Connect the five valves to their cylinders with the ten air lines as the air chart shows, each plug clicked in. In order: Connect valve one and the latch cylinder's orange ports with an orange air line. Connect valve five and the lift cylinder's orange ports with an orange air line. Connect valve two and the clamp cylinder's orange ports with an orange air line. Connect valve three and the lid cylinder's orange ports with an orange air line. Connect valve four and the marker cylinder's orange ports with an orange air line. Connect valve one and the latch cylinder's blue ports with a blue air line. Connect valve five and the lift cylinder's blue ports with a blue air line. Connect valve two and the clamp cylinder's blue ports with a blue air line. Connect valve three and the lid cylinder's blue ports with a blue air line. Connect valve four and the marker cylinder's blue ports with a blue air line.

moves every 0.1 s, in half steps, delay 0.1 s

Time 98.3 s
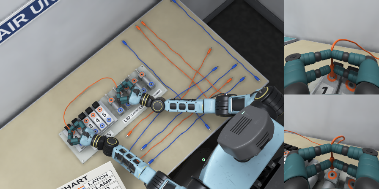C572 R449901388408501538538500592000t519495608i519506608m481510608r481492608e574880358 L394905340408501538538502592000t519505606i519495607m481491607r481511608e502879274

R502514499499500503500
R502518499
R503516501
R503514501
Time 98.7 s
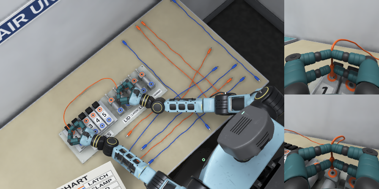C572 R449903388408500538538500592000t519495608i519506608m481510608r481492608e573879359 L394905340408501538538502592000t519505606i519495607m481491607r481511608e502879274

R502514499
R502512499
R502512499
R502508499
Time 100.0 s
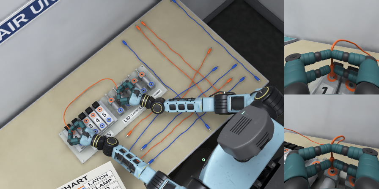C572 R449904388408500538538500592000t519495608i519506608m481510608r481492608e573879359 L394905340408501538538502592000t519505606i519495607m481491607r481511608e502879274

hold
hold
hold
hold
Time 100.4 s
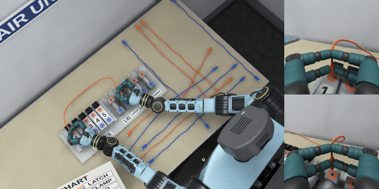C572 R449901388408500538538500592000t519495608i519506608m481510608r481492608e573879358 L394905340408501538538502592000t519505606i519495607m481491607r481511608e502879274

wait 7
R504504500
R504510500
R504514500502502499500
R502516499
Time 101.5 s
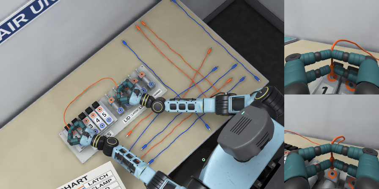C572 R450902388408500538538500592000t519495608i519506608m481510608r481492608e574879358 L394905340408501538538502592000t519505606i519495607m481491607r481511608e502879274

R502514499
R502514499
R500512500
R500512500
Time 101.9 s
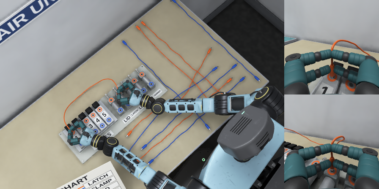C572 R450904388408500539539500592000t519495608i519506608m481510608r481492608e572879359 L394905340408501538538502592000t519505606i519495607m481491607r481511608e502879274

hold
hold
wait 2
R503504501 L502502499
R503506501 L500506500
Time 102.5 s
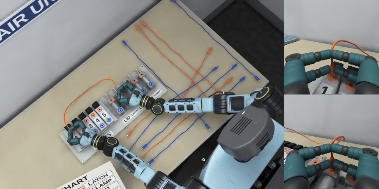C572 R449906388408500539539500592000t519495608i519506608m481510608r481492608e571878359 L394905340408501538538502592000t519505606i519495607m481491607r481511608e501879274

R502508499 L501514502
R502510499 L501520502
L500522500
R502508499 L500522500
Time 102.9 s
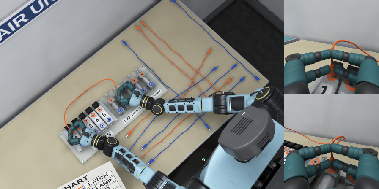C572 R450906388408500539539500592000t519495608i519506608m481510608r481492608e571877360 L394906341408501538538502592000t519505606i519495607m481491607r481511608e500878274

R500508500499498498500
R500508500 L498514501
L500508500
L502506499
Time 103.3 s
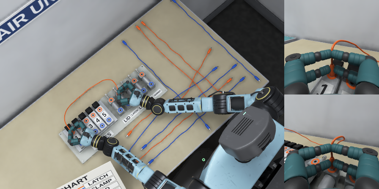C572 R450906388408500538538500592000t519495608i519506608m481510608r481492608e570877360 L394907341408501538538502592000t519505606i519495607m481491607r481511608e498877274

hold
hold
hold
hold
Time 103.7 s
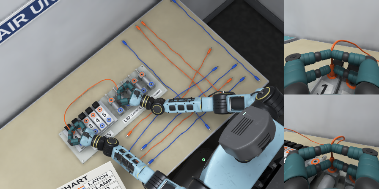C572 R450906388408500538538500592000t519495608i519506608m481510608r481492608e570877360 L394907340408501538538502592000t519505606i519495607m481491607r481511608e499878274

R502504499t500511490i500484485m500483485r500516486 L503502501t500491493i500514487m500516486r500483486
R504500500t500503495i500493492m500491492r500508493 L504500500t500498498i500506494m500508493r500490493
R510498497t500494500i500504499m500501499r500498500 L510498497t500506502i500495501m500498500r500500499
R518498492t500491501i500509501m500505501r500494502 L519496494t500509503i500491502m500494502r500503501
R533492486t500491502i500510502m500506501r500493502e541520495 L534490487t500509502i500491501r500504501
